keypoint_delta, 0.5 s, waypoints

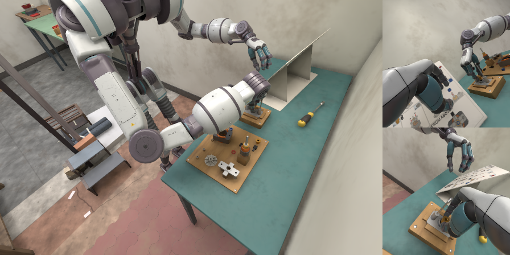R 236 648 663, 2 100 3, 55 -4 83, 5, tips 22 40 153, 24 77 155, 9 56 78. L 308 566 871, 22 79 -57, -27 61 74, 40, tips 21 -28 153, 30 -89 155, 6 -89 154. Base. Camera 1524, -9 76 65, 99 12 0

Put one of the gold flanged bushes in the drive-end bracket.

R500510500503500505497500495t501511497i502488497m500500500 L500500500499504504502498497t500500500i500500500m500500500
